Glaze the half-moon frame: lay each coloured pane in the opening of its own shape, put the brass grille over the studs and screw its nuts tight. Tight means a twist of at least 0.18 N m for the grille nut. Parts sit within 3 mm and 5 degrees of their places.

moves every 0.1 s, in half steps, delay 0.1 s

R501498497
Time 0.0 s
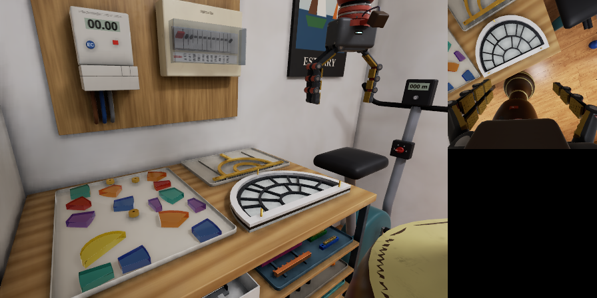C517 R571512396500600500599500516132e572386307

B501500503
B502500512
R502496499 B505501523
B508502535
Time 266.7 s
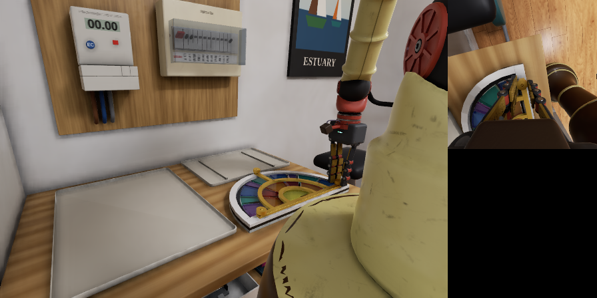C517 R592573423501600499510499400023e574420363

R502496499503612501500
R502496499503612501500
R502496499502612499500
R502496499502612499500
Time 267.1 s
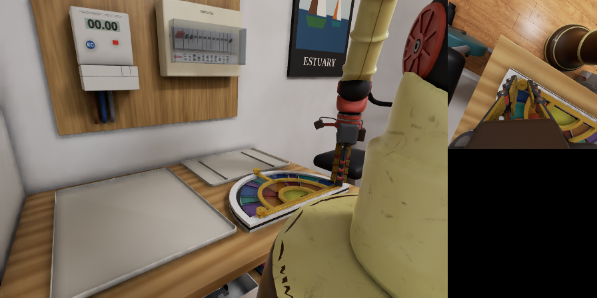C517 R592573423500600499435499424023e574420363

R502496499502612499500
R502496499502612499500
R502496499501604497515
R502496499501566497509
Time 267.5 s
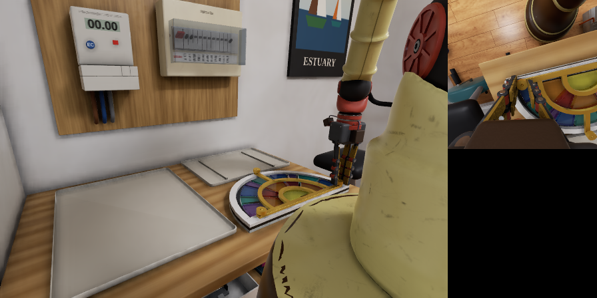C517 R592574423500600500400500492023e574420363

R502496499502526499500
hold
hold
R500496496
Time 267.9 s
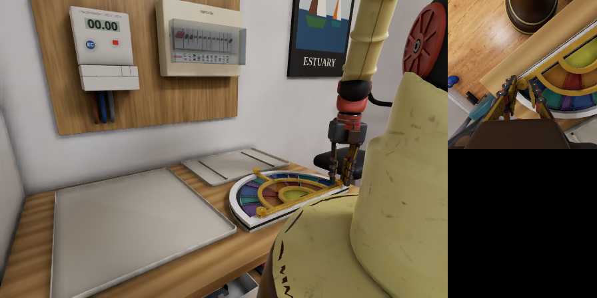C517 R592573424500600500400500504032e574420363

hold
R500496496
hold
hold
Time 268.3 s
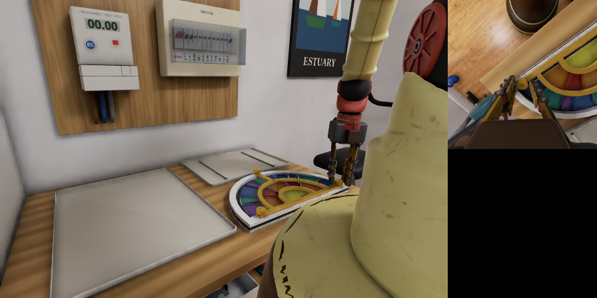C517 R592573423500600500400500504032e574420363

R501496497500454500500
R501496497500408500500
R501496497500388500500
R501498497500388500500
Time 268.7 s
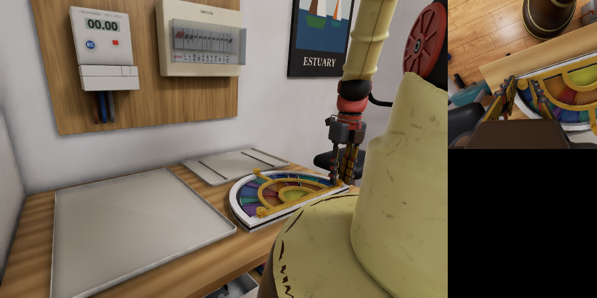C517 R592573423500600500411500454032e574420363

R501498497500386500500
R499496498500386500500
R499496498500386500500
R501496497500386500500
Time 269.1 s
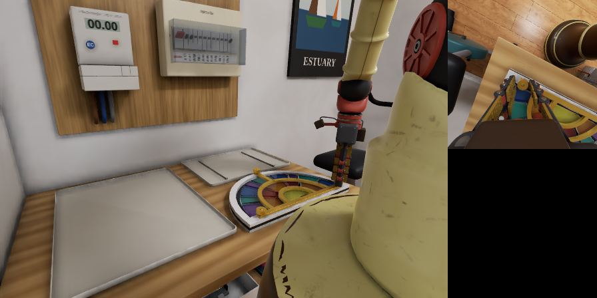C517 R592573424500600500483500401032e574420363

R500496496499386498500
R501496497500386500500
R501498497500386500500
R501498497500386500500
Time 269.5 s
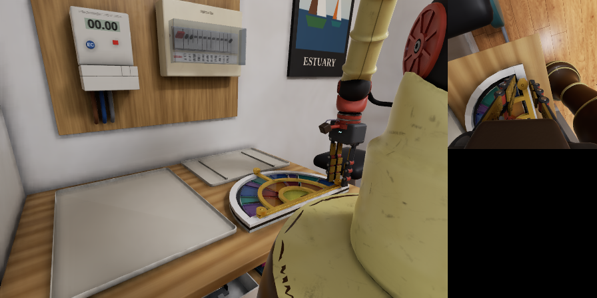C517 R592573424500600500561500421032e574420363

R501496497500386500500
R501496497500386500500
R501496497500386500500
R501498497500386500500
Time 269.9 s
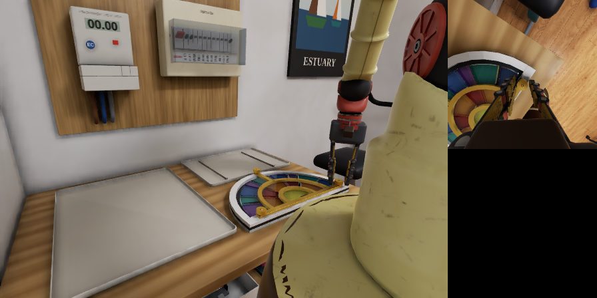C517 R592573423500600500598500480032e574420363

R499496498500386500500
R501496497499386498500
R501496497499384498500
R501498497500384500500
